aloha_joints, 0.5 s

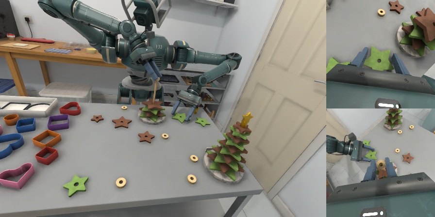R joints 132 34 -111 120 -82 37 35, 423 18 1006, 40 59 -70, 82 -57 -1, 26. L joints 107 67 -123 132 -125 32 39, 435 157 822, 52 -49 -70, -69 -72 0, 69. Torso joints 255. Base. Camera 1021 -86 1205, -84 22 -50, 17 98 15
[1.862, 1.166, -2.148, 2.296, -2.176, 0.555, 0.676, 0.62, 2.302, 0.596, -1.933, 2.100, -1.432, 0.653, 0.609, 0.24, 0.255, 0.000, 0.000, 0.000]

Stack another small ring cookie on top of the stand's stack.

[1.843, 1.164, -2.145, 2.293, -2.201, 0.550, 0.689, 0.56, 2.208, 0.570, -2.038, 2.167, -1.748, 0.556, 0.828, 0.21, 0.255, 0.000, 0.000, 0.000]
